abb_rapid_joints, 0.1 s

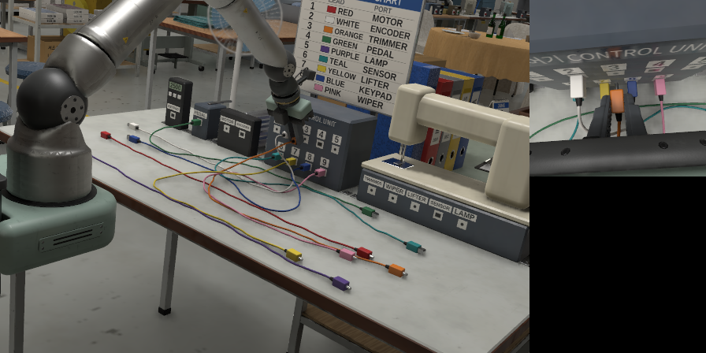R joints -4 45 -8 84 16 21 -14, 749 -13 916, 50 0 -86, 0 -100 0, 15. Torso joints 514. Base. Camera -615 -978 1364, 75 58 -32, 64 -76 14
MoveAbsJ [-3.8,45.1,-7.8,84.4,16.2,21.2,-14.0], vmax, fine, tool0;
g_MoveTo 14.7;
Set_torso [514.5];
Set_base [0.0,0.0,0.0];

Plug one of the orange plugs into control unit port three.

MoveAbsJ [-4.3,46.9,-8.7,81.0,15.8,23.3,-13.1], vmax, fine, tool0;
g_MoveTo 0.0;
Set_base [0.0,0.2,0.0];
